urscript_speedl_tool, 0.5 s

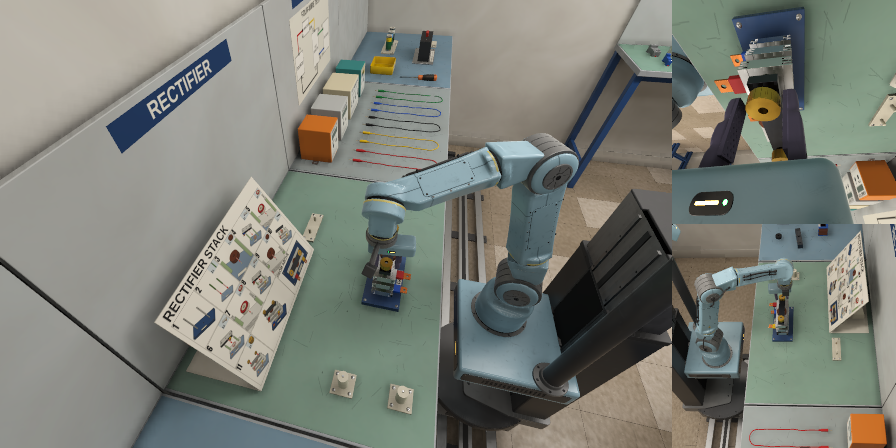R 86 653 491, 0 100 0, -99 0 14, 39. Base. Camera 1684, -2 73 69, 100 3 0

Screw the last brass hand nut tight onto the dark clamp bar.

speedl(in_tool([0.029, -0.016, 0.000, -0.01, 0.00, -1.95]), a=5)
rq_move(118)
set_base([0.000, 0.000, 0.000])
